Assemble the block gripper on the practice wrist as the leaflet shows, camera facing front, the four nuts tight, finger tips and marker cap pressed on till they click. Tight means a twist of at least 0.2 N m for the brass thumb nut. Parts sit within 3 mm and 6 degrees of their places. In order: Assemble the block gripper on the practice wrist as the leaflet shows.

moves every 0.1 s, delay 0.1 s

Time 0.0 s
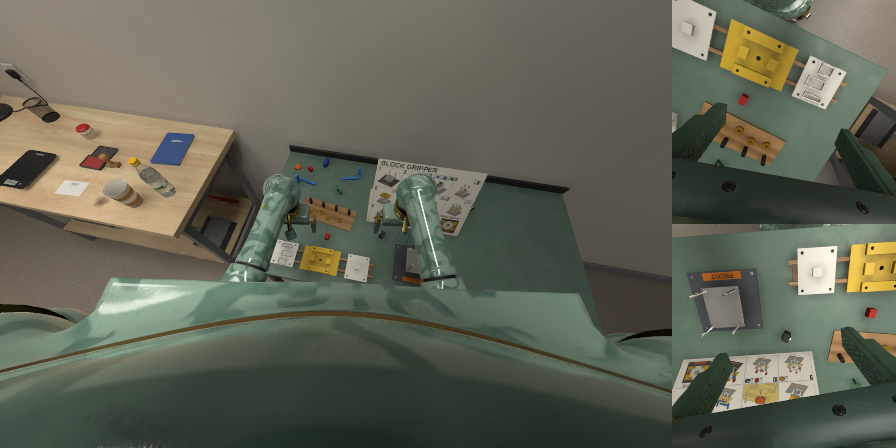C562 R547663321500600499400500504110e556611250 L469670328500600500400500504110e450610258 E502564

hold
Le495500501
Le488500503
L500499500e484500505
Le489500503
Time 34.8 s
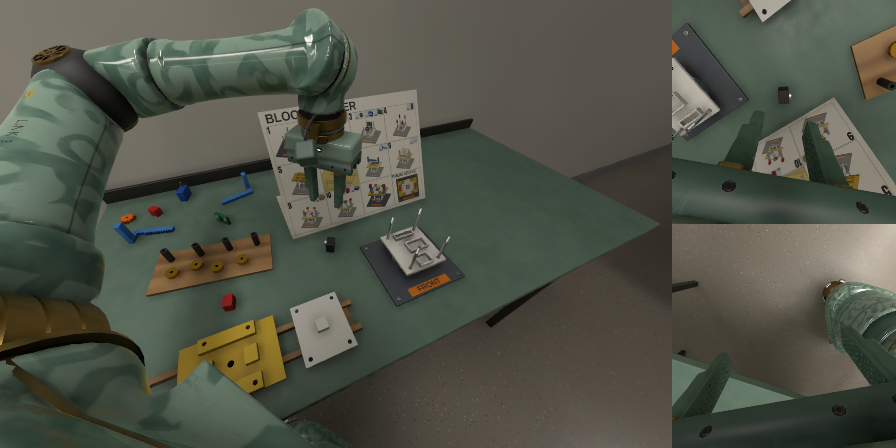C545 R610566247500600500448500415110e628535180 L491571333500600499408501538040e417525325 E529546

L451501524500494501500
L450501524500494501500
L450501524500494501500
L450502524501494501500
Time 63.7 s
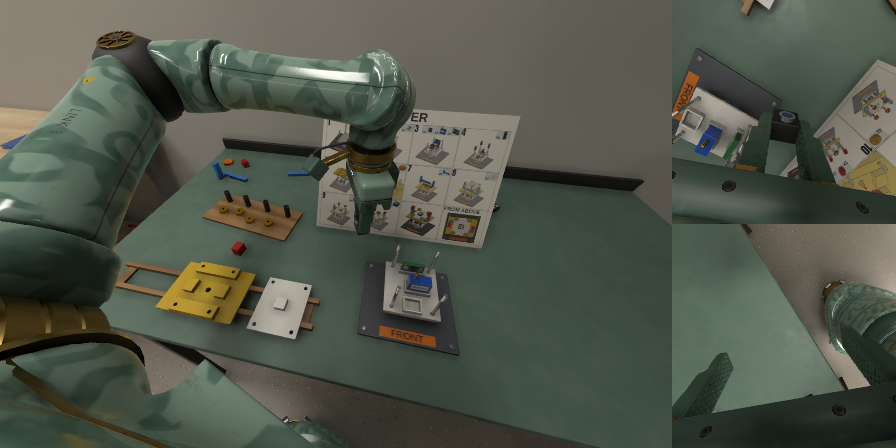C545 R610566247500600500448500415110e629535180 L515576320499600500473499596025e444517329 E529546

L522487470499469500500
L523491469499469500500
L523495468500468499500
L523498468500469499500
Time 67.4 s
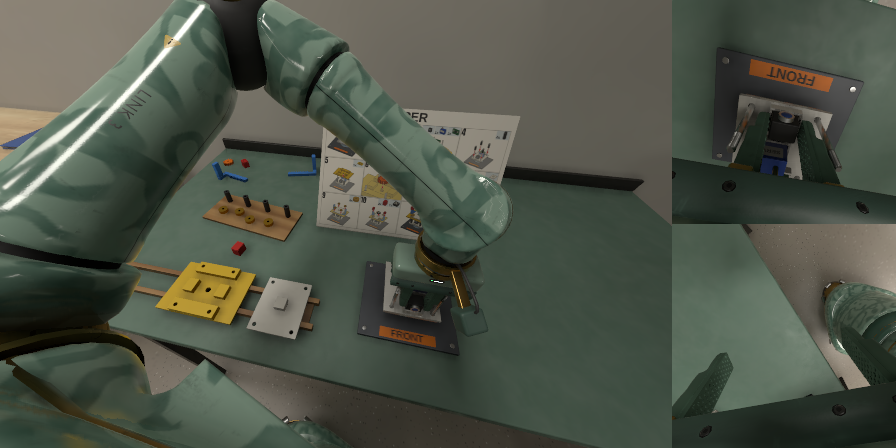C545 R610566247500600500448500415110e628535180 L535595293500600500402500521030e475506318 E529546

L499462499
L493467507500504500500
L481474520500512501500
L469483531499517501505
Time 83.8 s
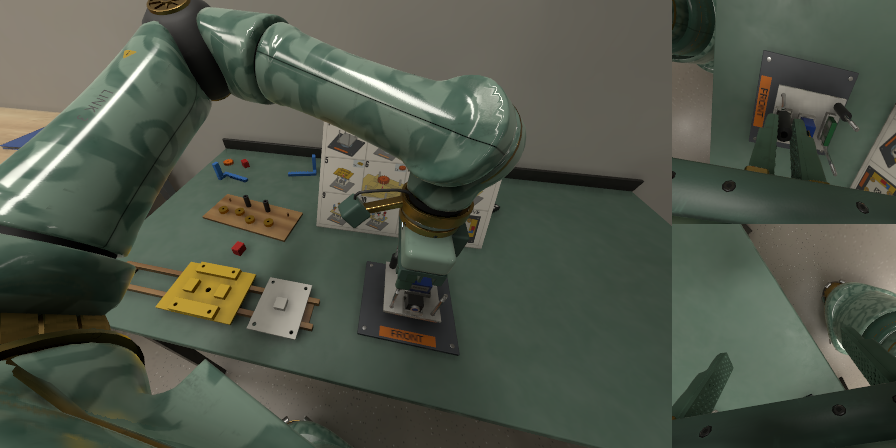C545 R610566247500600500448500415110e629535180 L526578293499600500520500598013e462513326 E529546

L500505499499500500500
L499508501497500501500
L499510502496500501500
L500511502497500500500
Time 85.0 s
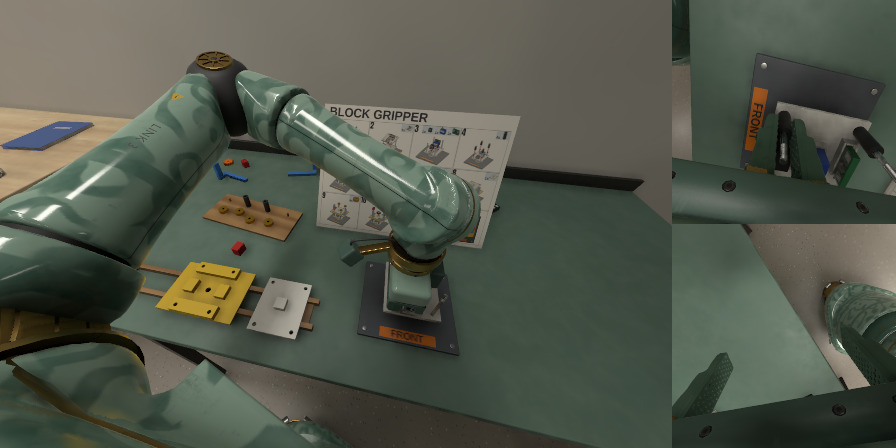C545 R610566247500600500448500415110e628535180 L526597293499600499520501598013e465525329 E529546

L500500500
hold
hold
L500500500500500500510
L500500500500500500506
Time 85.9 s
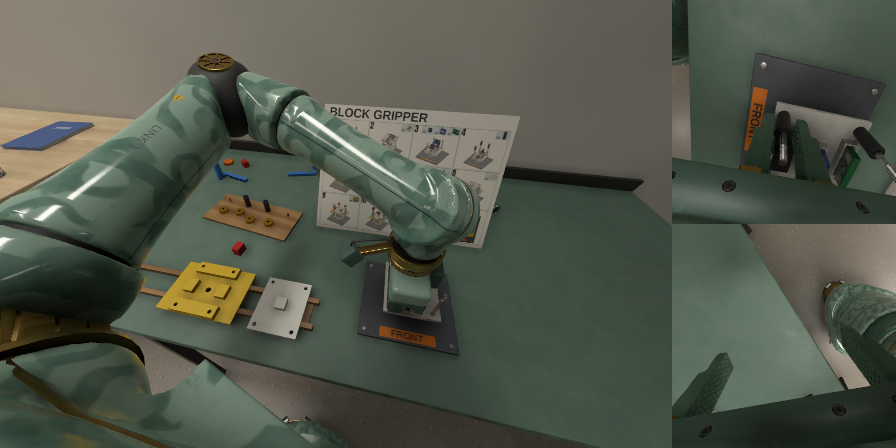C545 R610566247500600500448500415110e628535180 L526596293499600499520501598019e465524329 E529546

L499459500
L500456500e495474493
L491467508
L475486522
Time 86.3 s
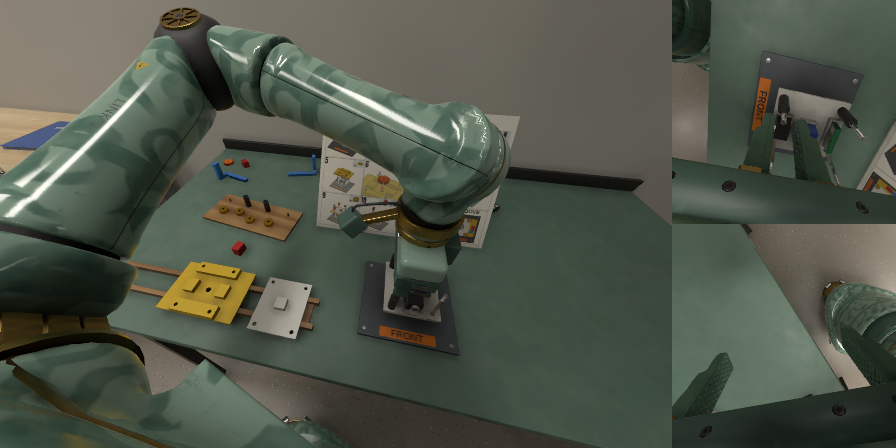C545 R610566247500600500448500415110e628535181 L525579295500600500520501598019e460514327 E529546

L463500532500501500515
L459505535
L459506536500501501500
L460506536
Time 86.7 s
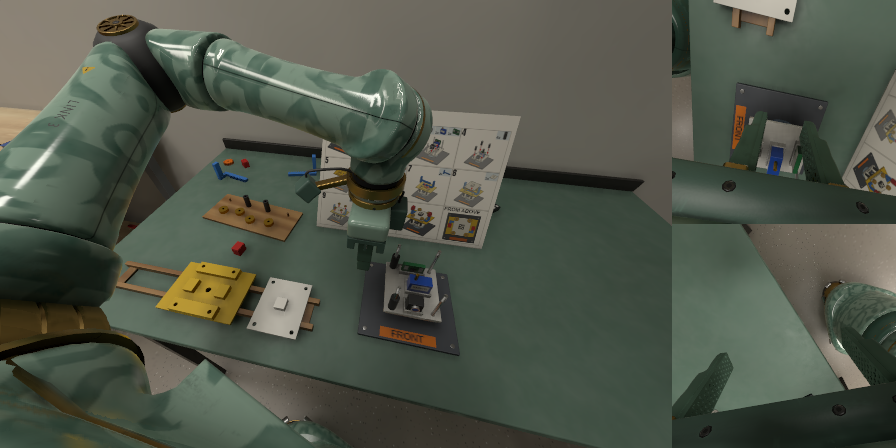C545 R610566247500600500448500415110e629535180 L509580309500600499522501598034e439519330 E529546

L460506536501501501500
L458507536
L459507535500501501500
L459507536500501501500
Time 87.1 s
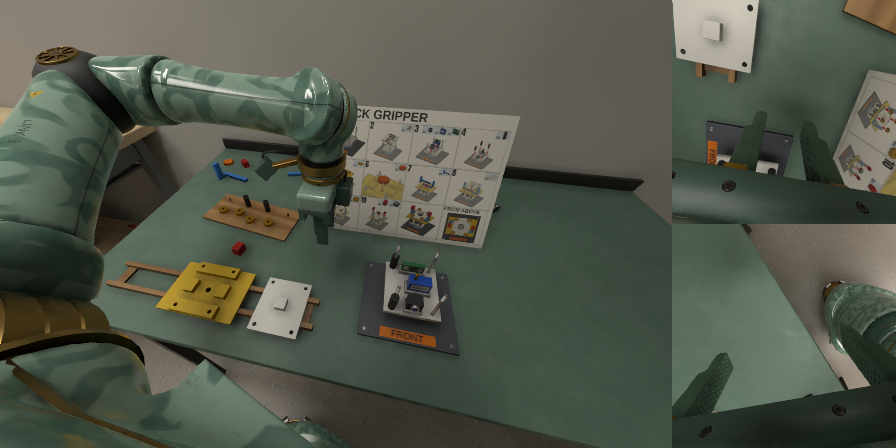C545 R610566247500600500448500415110e629535180 L494582322500600499523501597034e424524328 E529546

L460507536
L460507536501501500500
L459508536501502500500
L459508536
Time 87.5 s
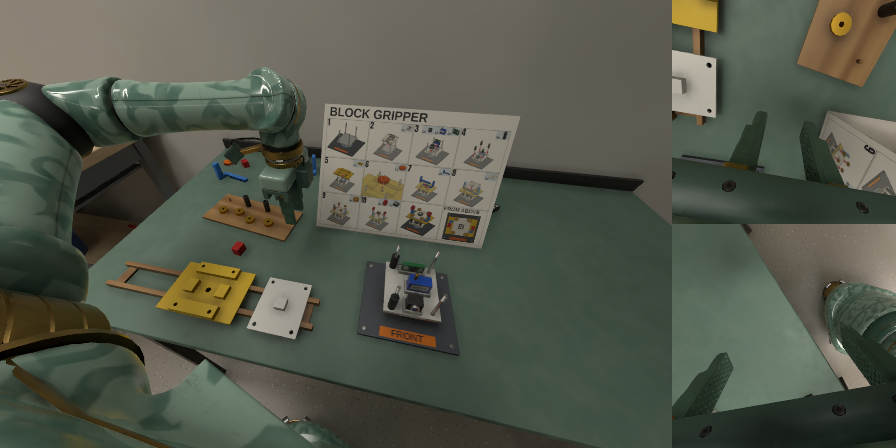C545 R610566247500600500448500415110e629535180 L475586340500600499525501597034e404532320 E529546

L460508536
L460509536501501501500
L460509535
L460510535501501501500
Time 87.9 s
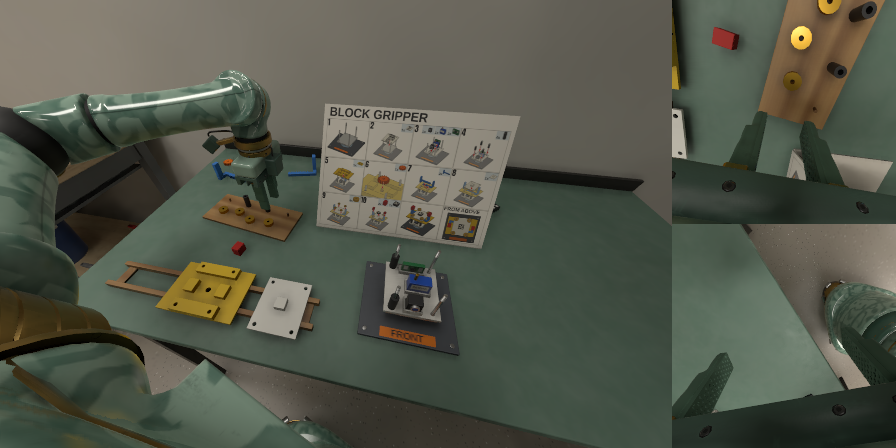C545 R610566247500600500448500415110e629535180 L460589353500600499526501596034e398535316 E529546

L460511536
L460512536501501500500
L465512532
L472512525501501500500
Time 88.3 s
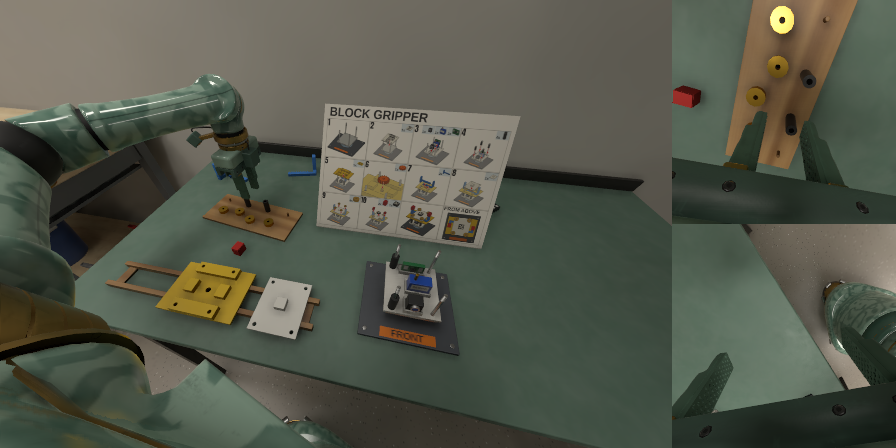C545 R610566247500600500448500415110e629535180 L442594369500600499528501596034e395539314 E529546

L482509516501501501500
L492504507
hold
hold
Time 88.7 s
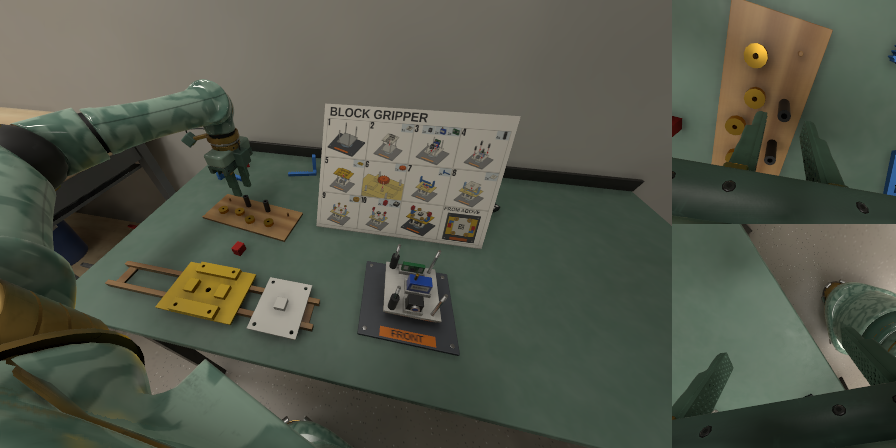C545 R610566247500600500448500415110e629535180 L437597374500600499529501596034e395540314 E529546

L500514500
L500527500
L500524500
L500513500
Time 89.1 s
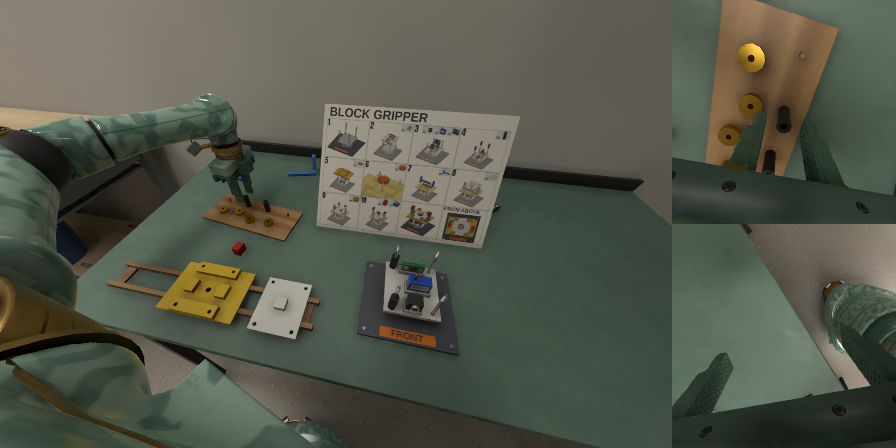C545 R610566247500600500448500415110e629535180 L437605374499600499529501596034e396542314 E529546

hold
hold
hold
L500500500500500500465
hold
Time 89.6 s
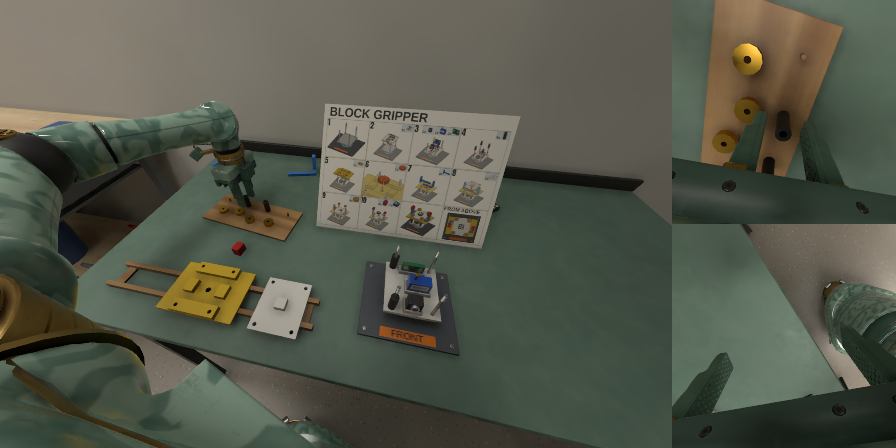C545 R610566247500600500448500415110e629535180 L437606374500600500528500596034e396542315 E529546

hold
hold
L500493499
L500481499
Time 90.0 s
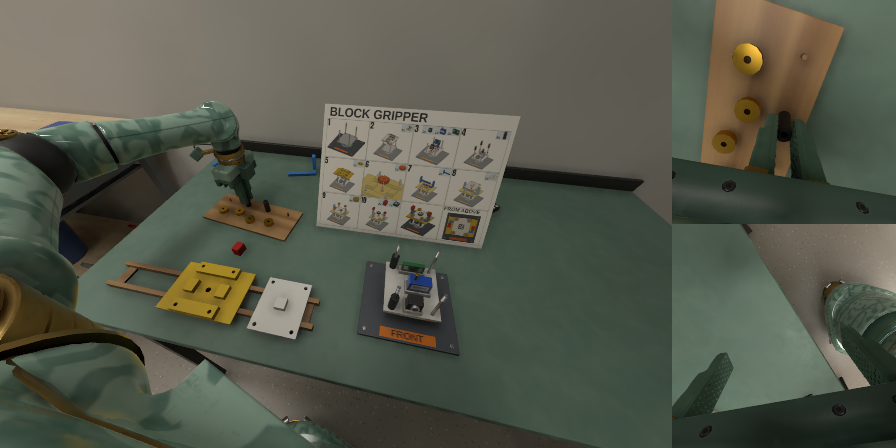C545 R610566247500600500448500415110e629535180 L437605374499600500529501596013e396542315 E529546

L506469496e499489499
L516460491e502486502
L527460484499499500500e505487504
L537466479e510487507
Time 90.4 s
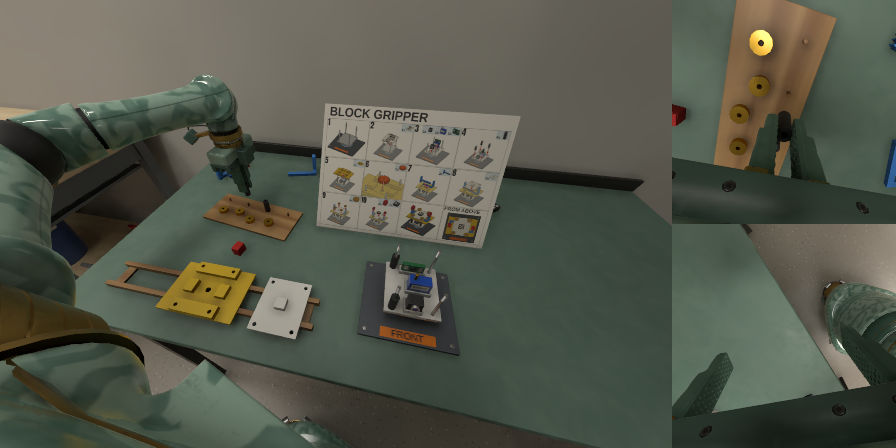C545 R610566246500600500448500415110e629535180 L443590370500600500528500596013e396537315 E529546

L543473476499499500500
L544479475
L546483474500499500500
L547485474
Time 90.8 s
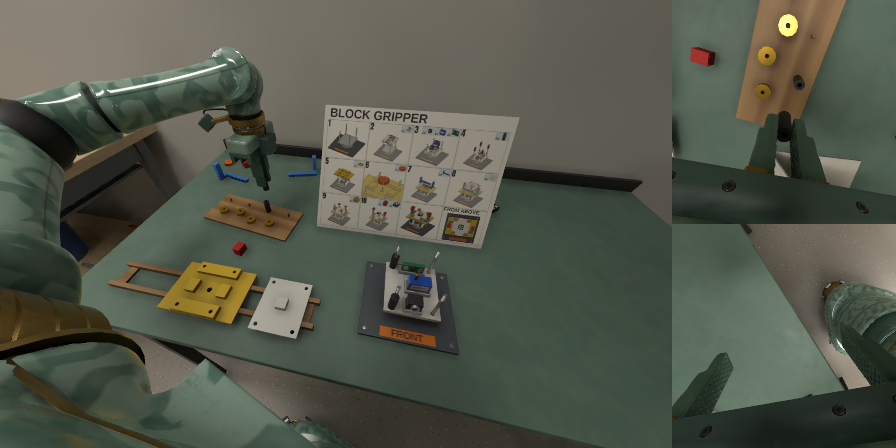C545 R610567247500600500448500415110e629535180 L462581360499600500527500596013e403533319 E529546

L547487473499499500500
L548489472499499499500
L548491472
L548492473500499499500
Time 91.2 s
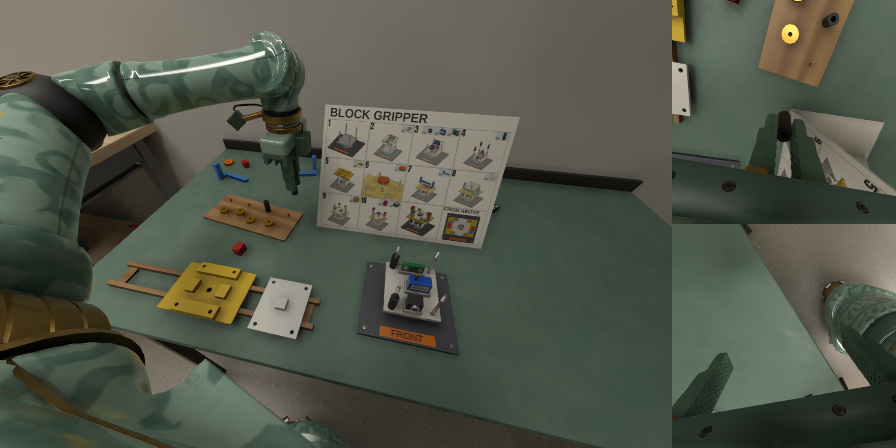C545 R610567247500600500448500415110e629535180 L480577350499600500525500597013e411529324 E529546

L548493473e537484511
L548494473500499500500
L548496473
L548496472499499499500
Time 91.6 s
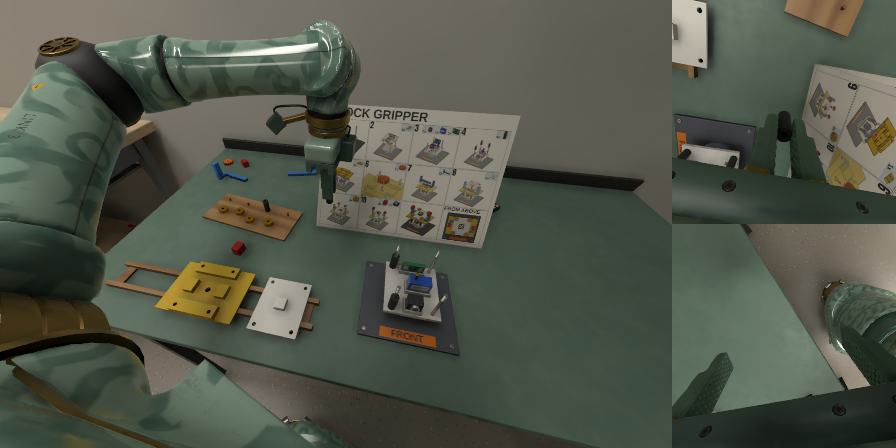C545 R610566246500600500448500415110e628535180 L503573337498600500524500597013e431520329 E529546

L548497472
L548498473500499499500
L549499473
L549499473500499499500
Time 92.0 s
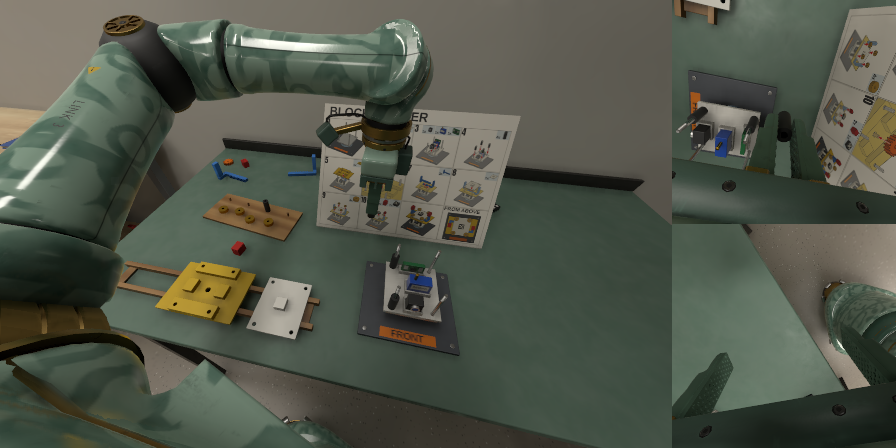C545 R610566246500600500448500415110e628535180 L523573325498600500522501597013e452516329 E529546

L548500473500499499500
L548502473500499499500
L543503476500499499500
L535504481
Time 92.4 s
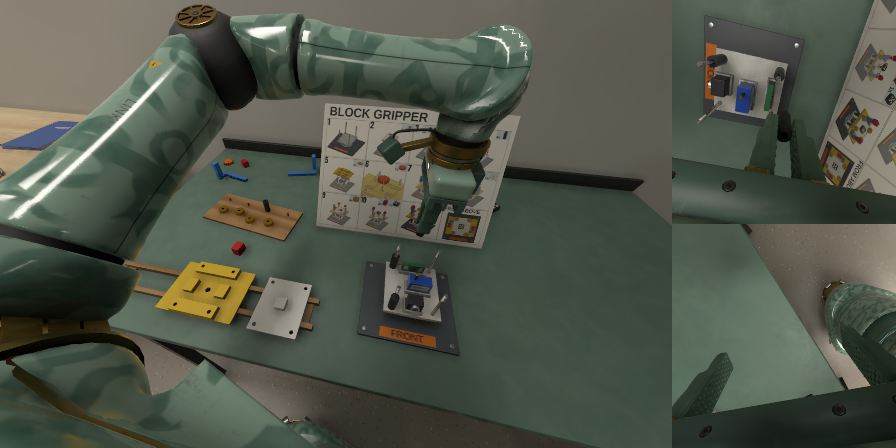C545 R610566246500600500448500415110e628535180 L543574314498600500521501598013e472515324 E529546

L522503488500499499500
L509501495
hold
hold
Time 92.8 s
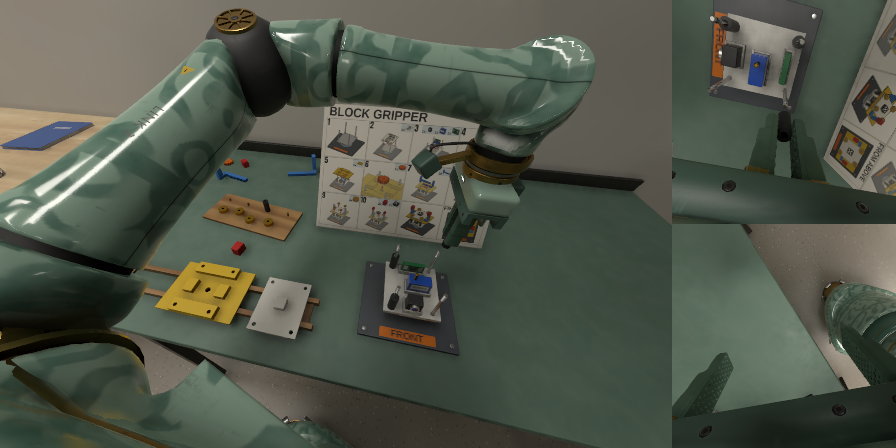C545 R610566246500600500448500415110e628535180 L549574311499600500520501598013e478516322 E529546

hold
L498505500
L496510501
L496510501
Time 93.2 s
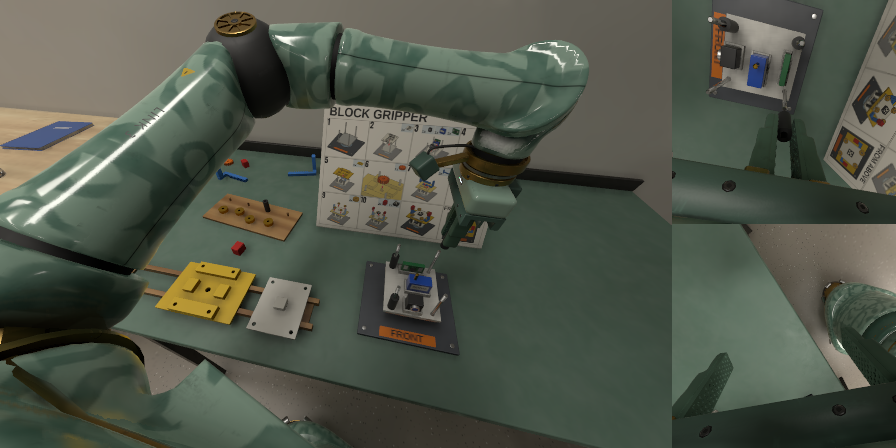C545 R610566247500600500448500415110e628535180 L548577311499600500520500598013e477517323 E529546

L498506500
L499504499
L500505500
L500508501498500500500
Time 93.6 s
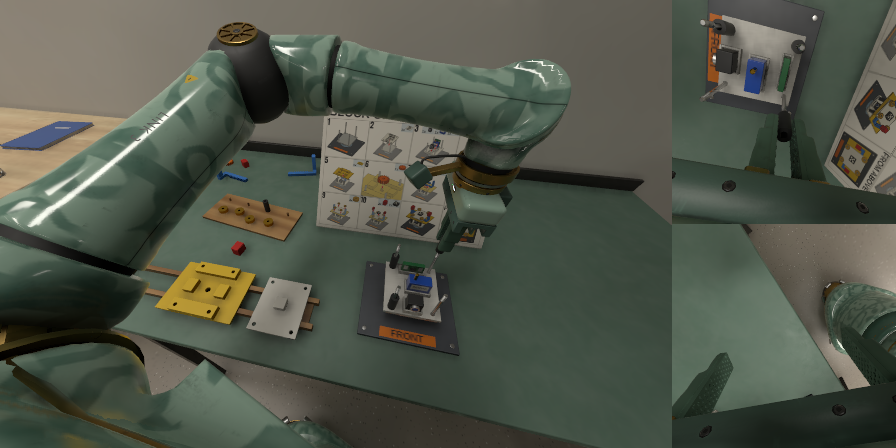C545 R610566247500600500448500415110e628535180 L548579311499600500520501598013e477519323 E529546

L500510502496500500500
L500511501497500500500
L500513501
L500518500503500500500
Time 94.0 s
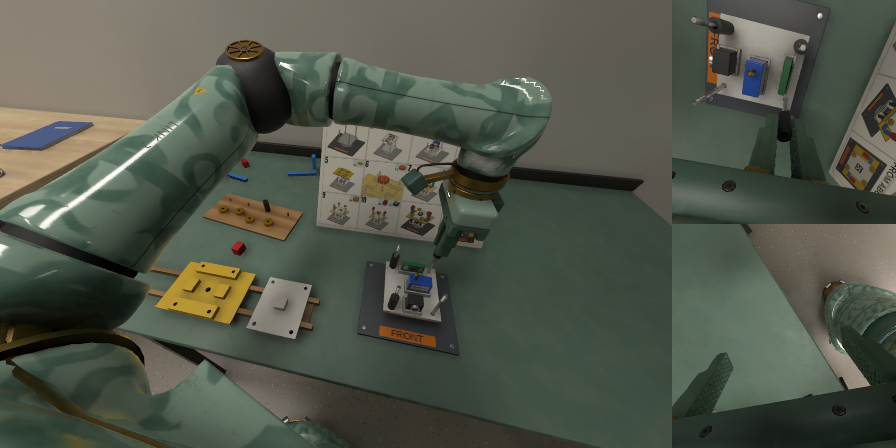C545 R610566247500600500448500415110e629535181 L548584312499600495520505598013e477523324 E529546

L499523499505500499500
L499526499
L499525499
L500517500
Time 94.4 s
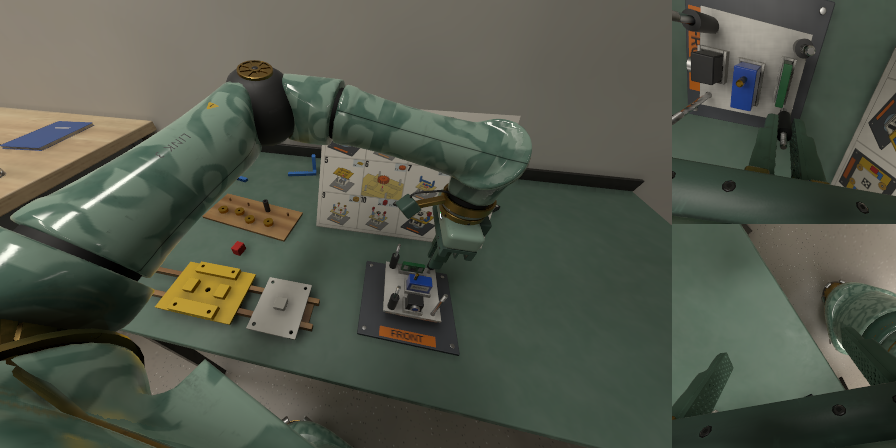C545 R610566246500600500448500415110e628535180 L548593311499600500520500598013e478526325 E529546

L500507500
hold
L499500499
hold
hold
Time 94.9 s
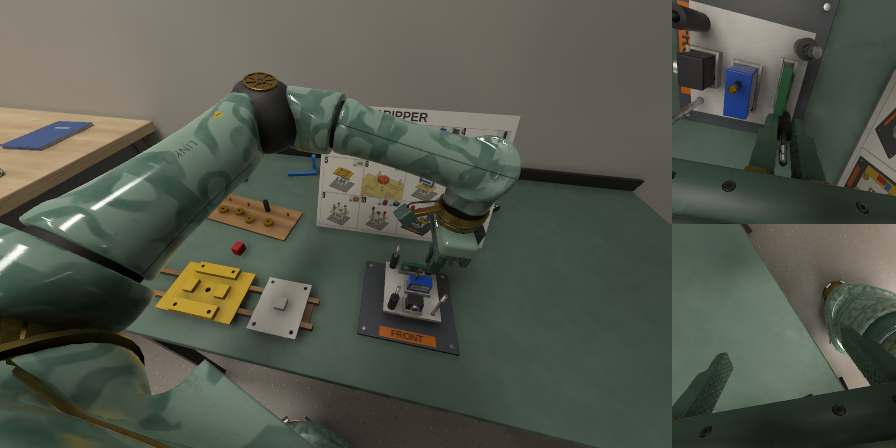C545 R610566246500600500448500415110e628535180 L548597311500600500520500598013e478529325 E529546

L500500500500500500510
L500500500500500500506
hold
hold
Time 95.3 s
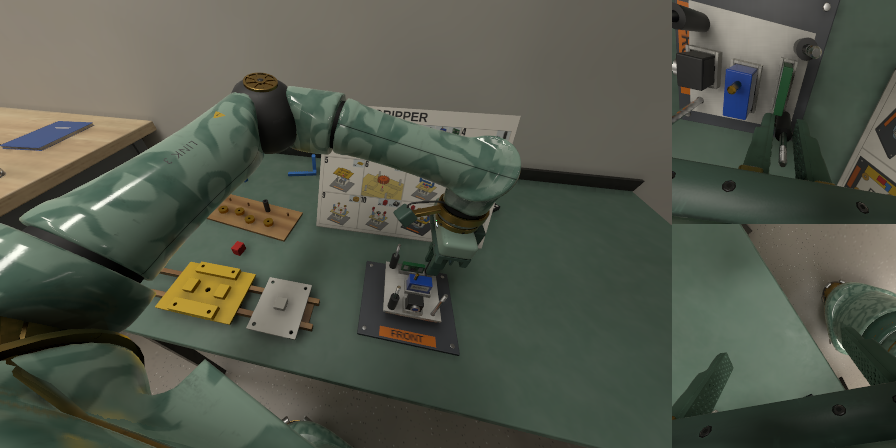C545 R610566246500600500448500415110e628535180 L548597311500600500520500598019e478529325 E529546

L500497499
L500485499
L499472500
L499464500
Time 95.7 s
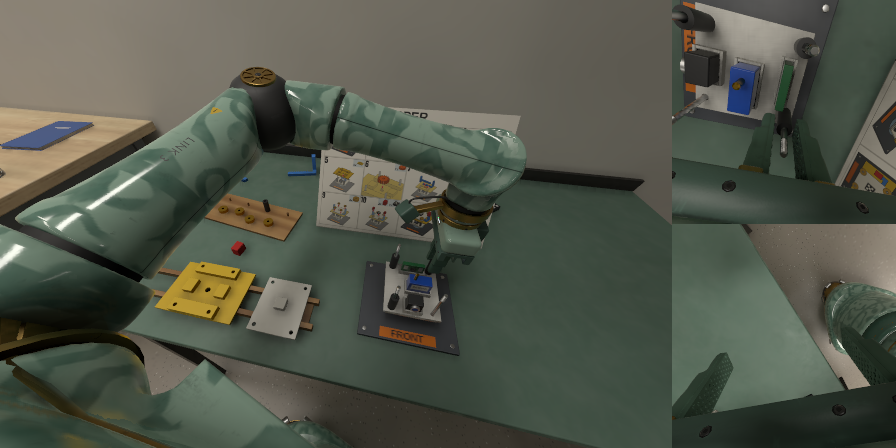C545 R610566246500600500448500415110e628535180 L548591311500600500520500598019e477526325 E529546

L497465501
L483472510
L467480520500501501515
L457487525
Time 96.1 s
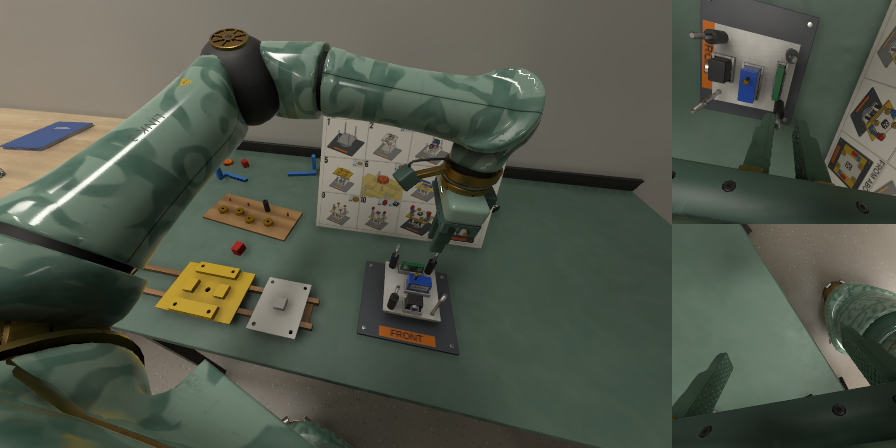C545 R610566247500600500448500415110e628535180 L541579316500600500521500598025e469519326 E529546

L455492526500501500500
L455496525
L454498526500501501500
L454500527500502501500
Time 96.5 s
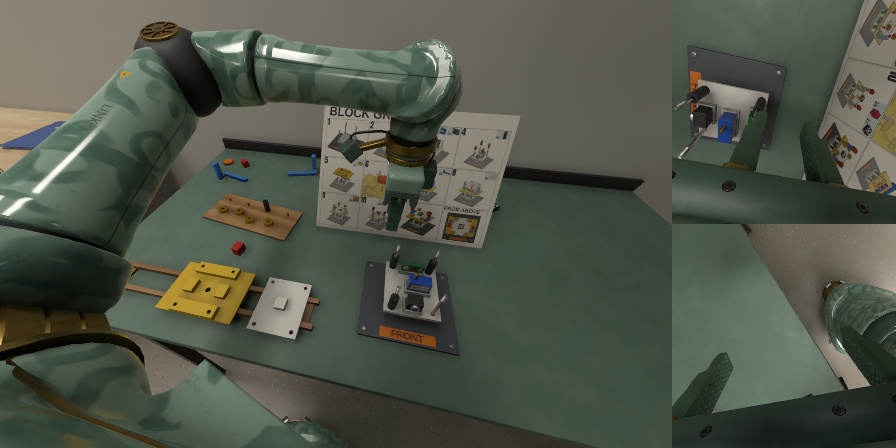C545 R610566246500600500448500415110e628535180 L522576327500600500522500598034e450519330 E529546

L454501527
L454502526500501501500
L454503526
L455505526500501501500
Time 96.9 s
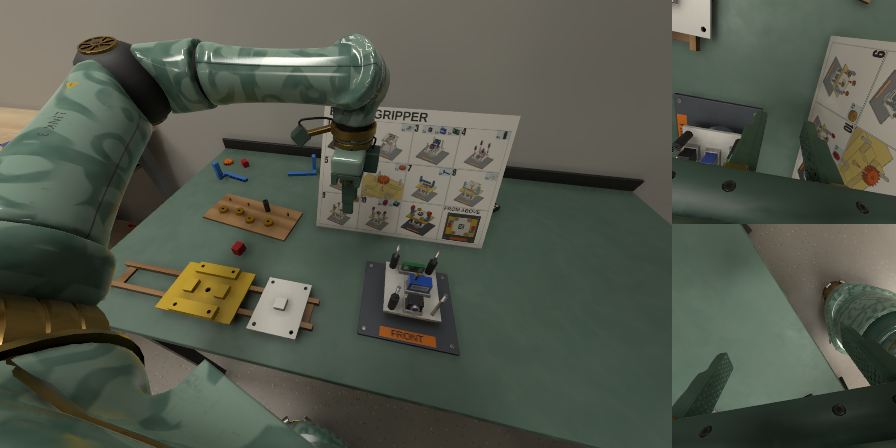C545 R610566246500600500448500415110e628535180 L503577338500600500524500597034e431523329 E529546

L455506526
L455507526500501501500
L455508526
L456510526500501501500
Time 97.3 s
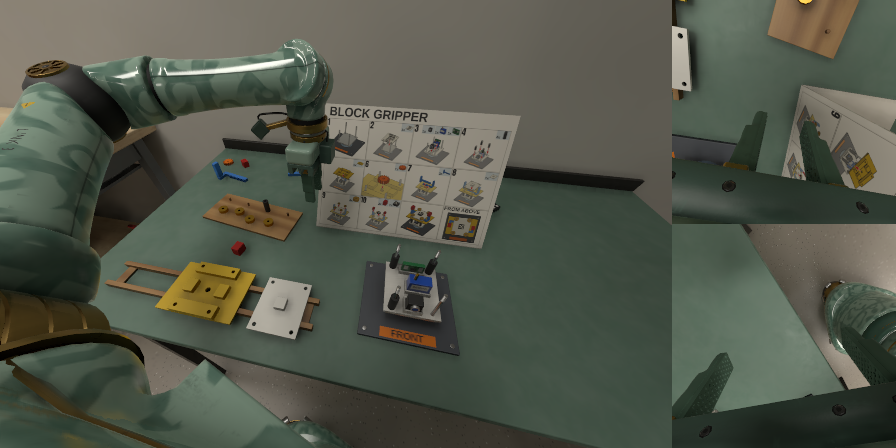C545 R610566246500600500448500415110e629535180 L484580349500600499525501597034e416528326 E529546

L456512526
L457514525501501500500
L457517524501501500500
L459521523
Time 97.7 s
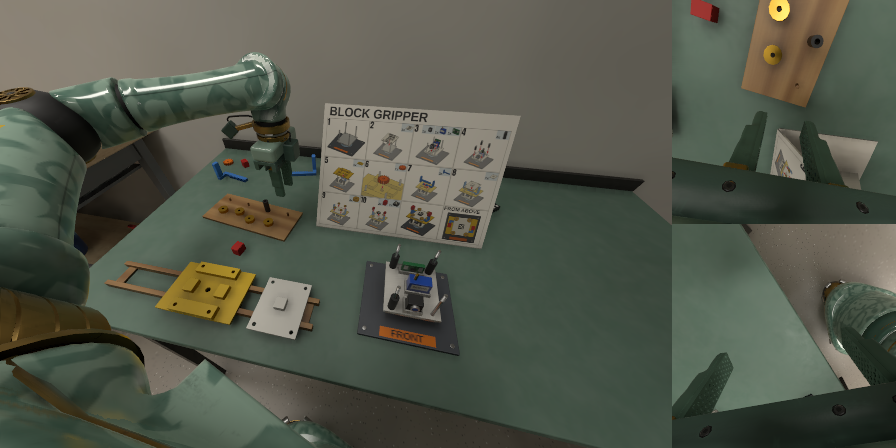C545 R610566246500600500448500415110e629535180 L466586360500600499527501596034e405534321 E529546

L462523522500501501500
L471522517500502500500
L479520512
L490512505
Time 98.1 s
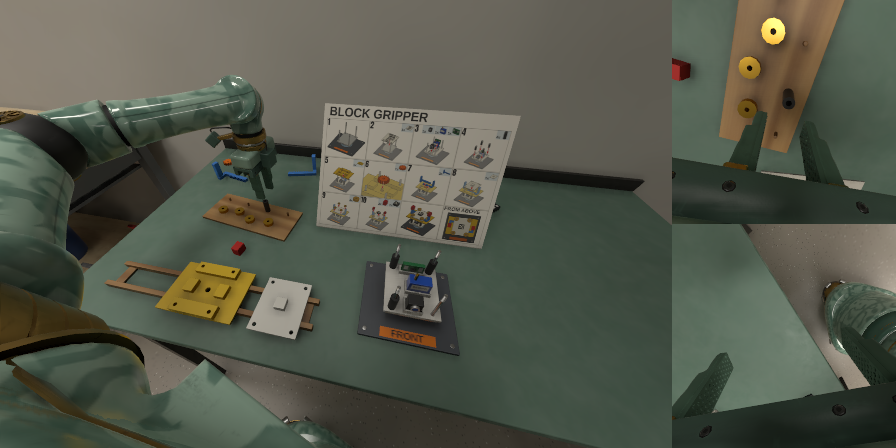C545 R610566246500600500448500415110e629535180 L453596368500600499529501596034e400539318 E529546

L497503501
L500499500
L500499500
L500502500
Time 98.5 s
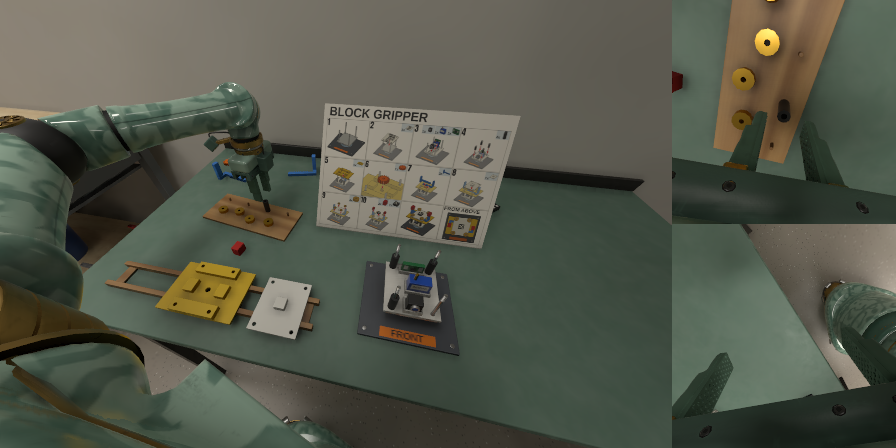C545 R610566246500600500448500415110e628535180 L452597368500600499528501596034e400539318 E529546

L501514499
L501525500e502504501
L500523500
L500513499501500500500
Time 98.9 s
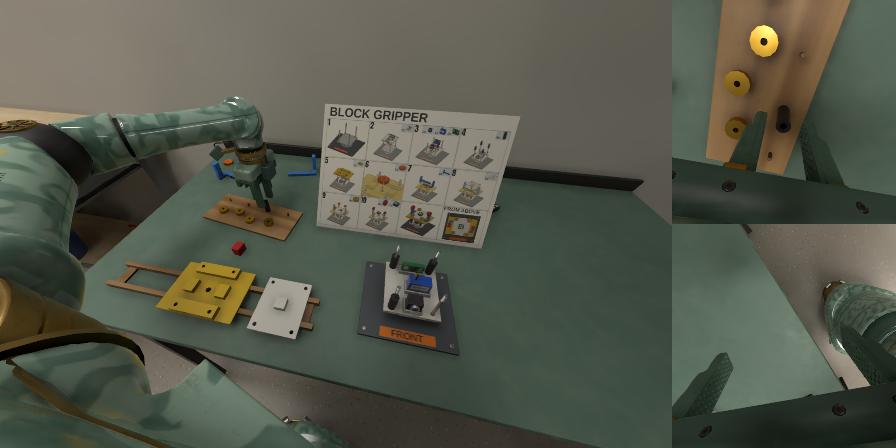C545 R610567247500600500448500415110e629535180 L452605369500600499529501596034e401541319 E529546

L500505499
hold
hold
L499499500500500500465
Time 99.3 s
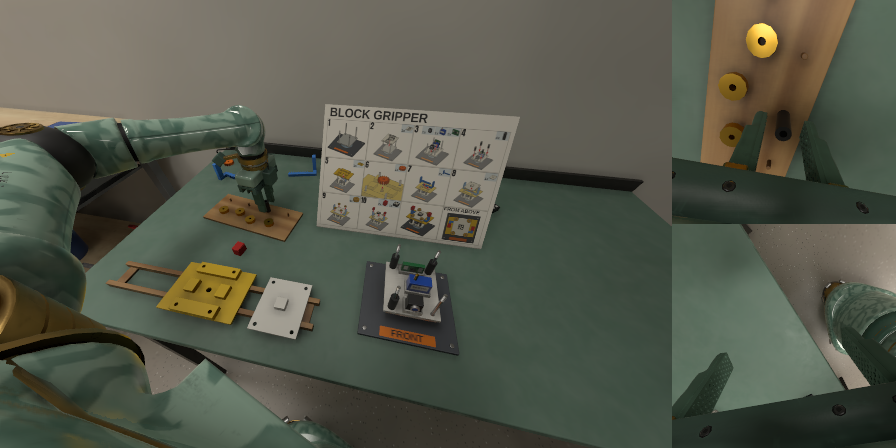C545 R610567247500600500448500415110e629535180 L452607369500600500528500596034e401542319 E529546

hold
hold
hold
L500497499
L500487499
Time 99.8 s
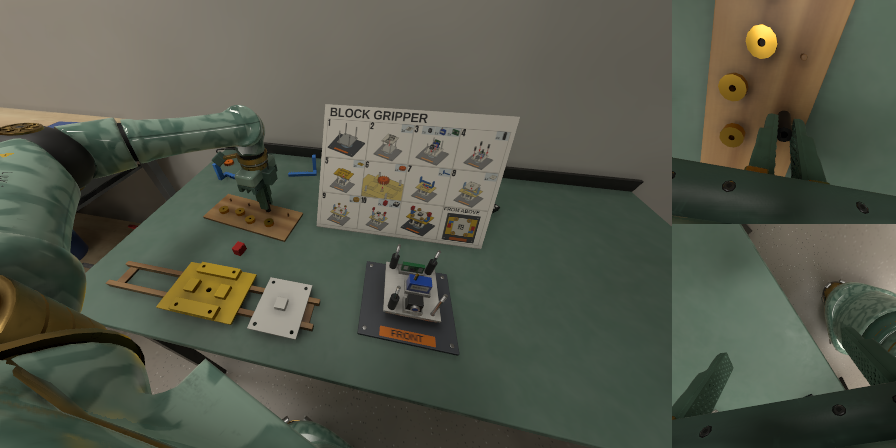C545 R610567247500600500448500415110e629535180 L452606369500600500529501596013e401541318 E529546

L502476498
L509465492
L517460485500499500500
L526462477
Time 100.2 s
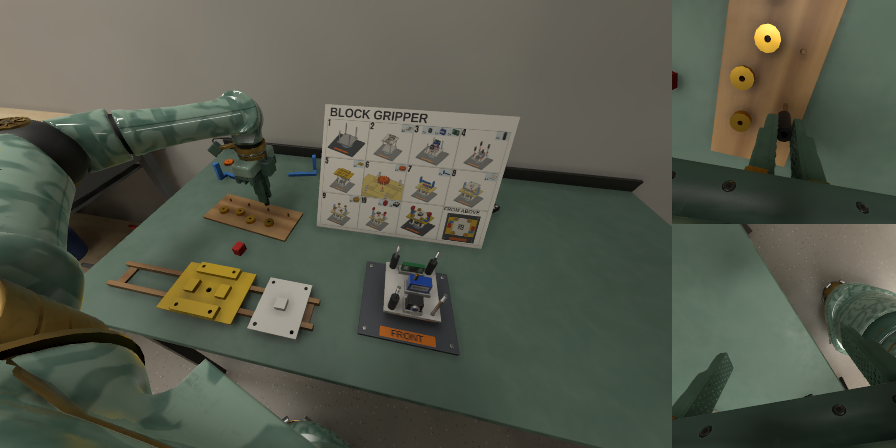C545 R610567247500600500448500415110e629535180 L455595366500600500528500596013e401537318 E529546

L532469472499499500500
L536476470
L538480468499499500500
L539484466e518483509
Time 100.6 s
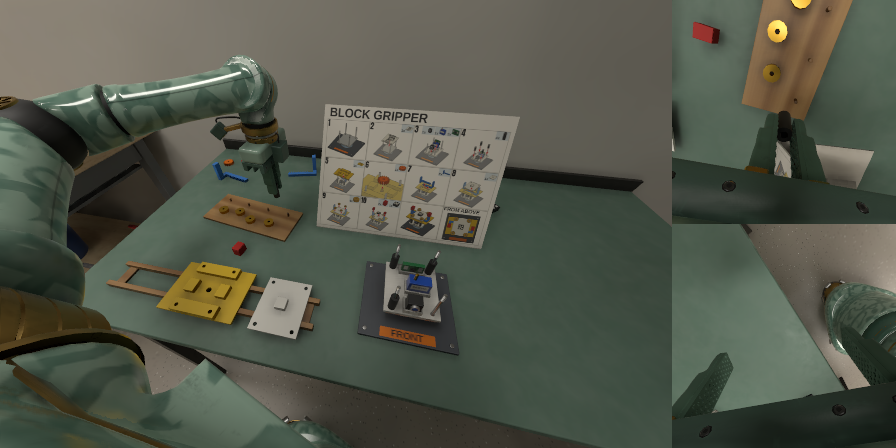C545 R610567247500600500448500415110e629535180 L468583355500600500527500596013e406532321 E529546

L539486466499499500500
L539488466
L540490465499499500500
L540491466
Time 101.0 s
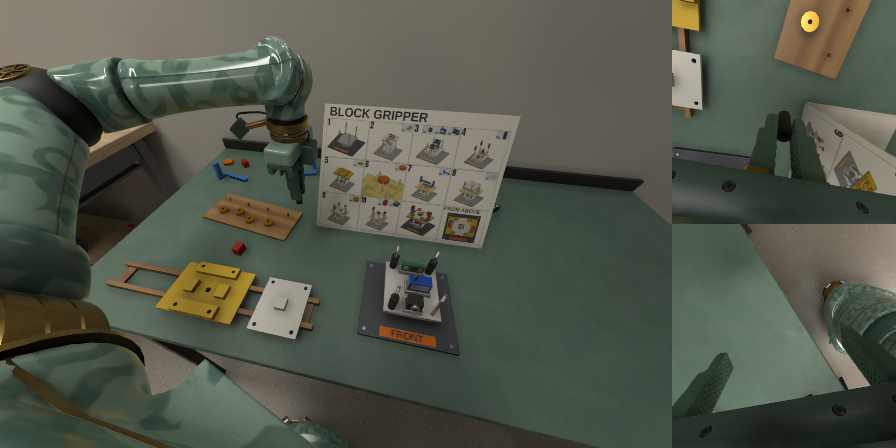C545 R610566247500600500448500415110e628535180 L485577341499600500525500597013e416525325 E529546

L540492466500499499500
L540494465500499499500
L540495465
L540496465499499500500
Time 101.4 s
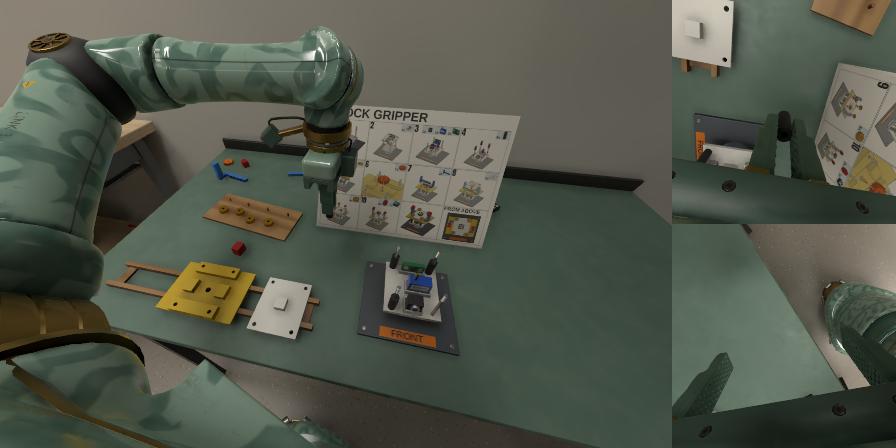C545 R610566247500600500448500415110e629535180 L502574326499600500524500597013e432518328 E529546

L540497465
L541498465500499499500
L540498466
L541499465500499499500
